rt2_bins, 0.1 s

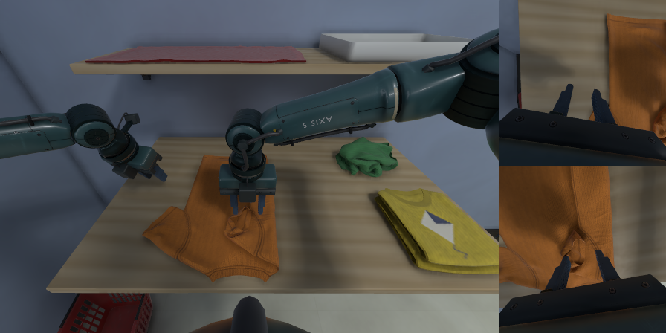R 417 3 846, 6 0 -100, 0 -100 0, 48. L 517 257 862, 41 -11 -90, -25 -97 1, 36. Base. Head 0 38. Camera 116 0 1206, 79 0 -62, 0 -100 0

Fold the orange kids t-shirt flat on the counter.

0 123 135 125 128 130 128 145 128 128 128 128 128 128 172 128 128 128 128 128
